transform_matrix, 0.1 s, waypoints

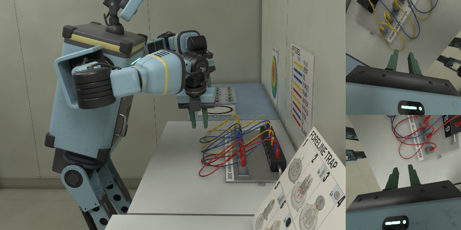R 391 -300 202, 5 32 -95, 99 -10 2, 26. L 393 226 205, 18 -28 -94, -93 -36 -7, 26. Base. Camera 461 -1526 570, -12 96 -26, 99 11 -5
right matrix: 0.086 0.995 0.053 0.391 0.942 -0.098 0.320 -0.300 0.324 0.023 -0.946 0.202; gripper: 0.026
left matrix: 0.321 -0.930 0.178 0.393 -0.889 -0.361 -0.282 0.226 0.326 -0.068 -0.943 0.205; gripper: 0.026
base: 0.000 0.000 0.000

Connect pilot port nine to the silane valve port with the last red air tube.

right matrix: 0.088 0.995 0.056 0.390 0.938 -0.102 0.332 -0.301 0.335 0.023 -0.942 0.202
left matrix: 0.324 -0.930 0.174 0.394 -0.890 -0.362 -0.278 0.228 0.321 -0.065 -0.945 0.205
